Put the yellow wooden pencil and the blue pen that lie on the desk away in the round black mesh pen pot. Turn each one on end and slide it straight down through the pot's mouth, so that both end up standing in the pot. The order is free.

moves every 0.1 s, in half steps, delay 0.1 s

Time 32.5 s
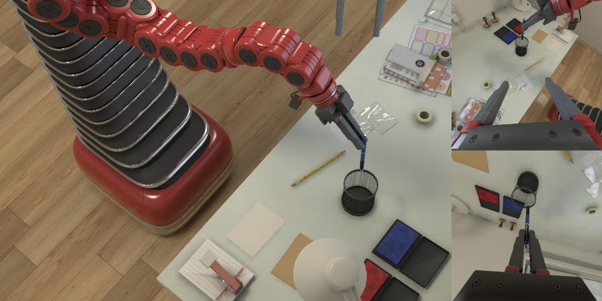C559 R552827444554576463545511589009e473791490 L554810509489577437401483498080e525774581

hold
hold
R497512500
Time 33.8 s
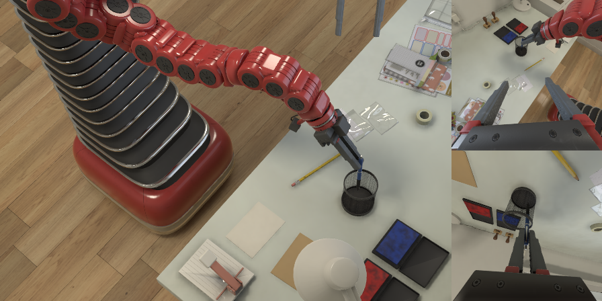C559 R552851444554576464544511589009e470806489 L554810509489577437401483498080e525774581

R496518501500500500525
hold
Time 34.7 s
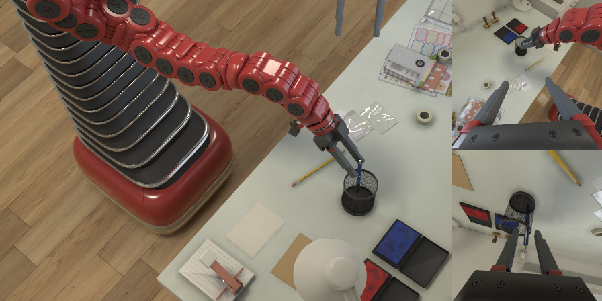C559 R552855444554576464545510589034e470809489 L554810509489577437401483498080e525774581

R459446522527520476500
R456456521533524474500
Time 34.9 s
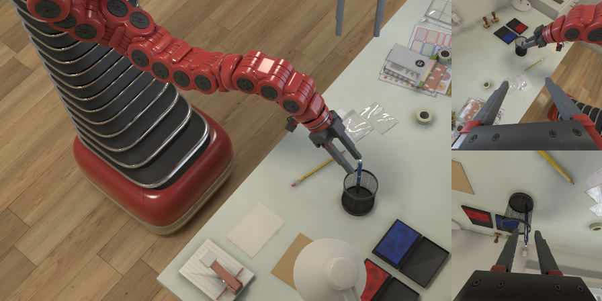C559 R549851445556576465549504587034e466811488 L554810509488577437401483498080e525774581

R461462518535524473500
R464474515538524473500
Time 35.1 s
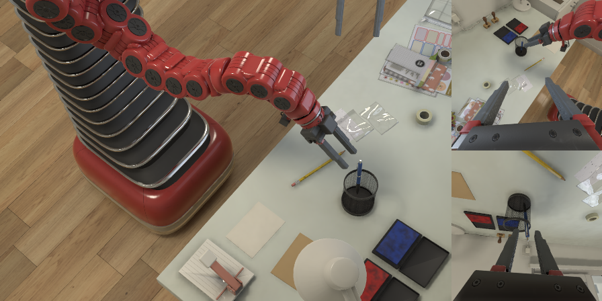C559 R546848447559574468554494584034e461813485 L554810509488577437401483498080e525774581

R467478513539524475500e451516460 Le504500499
R469482509542524475500e455516459
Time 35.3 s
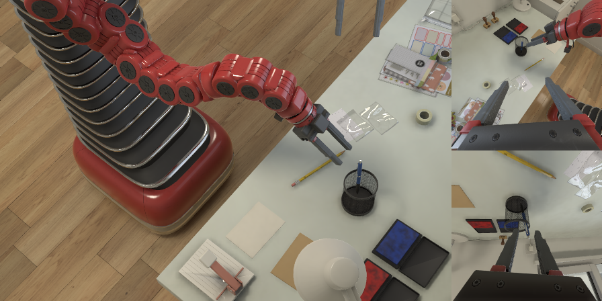C559 R543846448562573471558482579034e457815482 L554810509488577437401483498080e526774581

R469486506543524477500e457514460
R472486506544522479500
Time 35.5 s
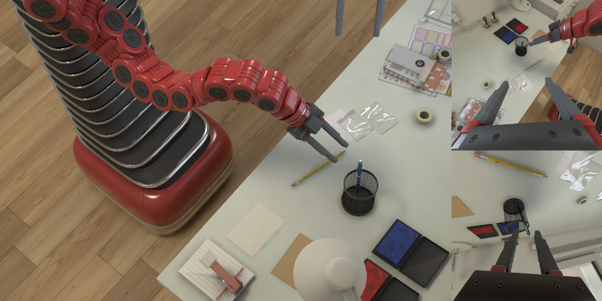C559 R541844449565572474562470572034e453817479 L554810509488577437401483498080e526774581

R471490505545522480500
R472492504544522481500
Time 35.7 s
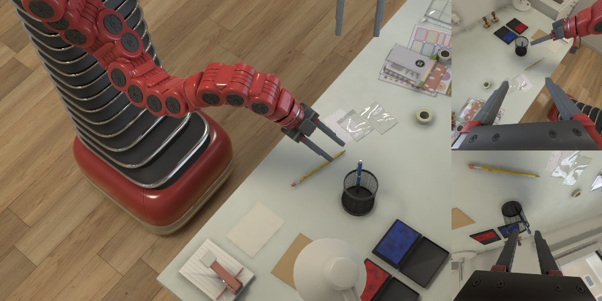C559 R539844450568570478564458564034e449818476 L554810509488577437401483498080e526774581

R471496502545522483500
R471500502546520485500
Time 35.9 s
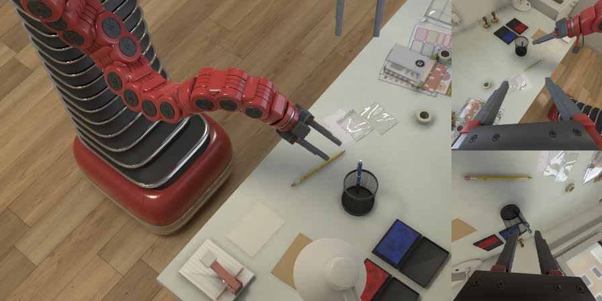C559 R537843450570569482565447554034e446819474 L554810509488577437401483498080e526774581

R471502502547520486500
R471502502547520486500
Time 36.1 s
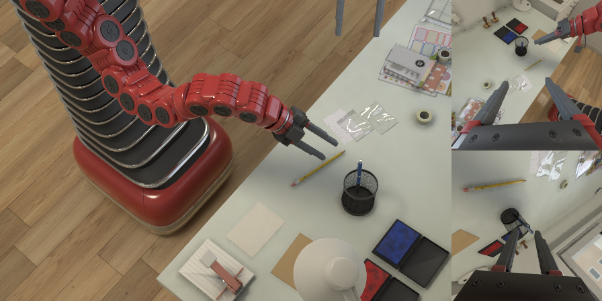C559 R535843451572568487566439543034e444821472 L554810509489577437401483498080e526774581

R473502501547520489500
R473506501548518490500
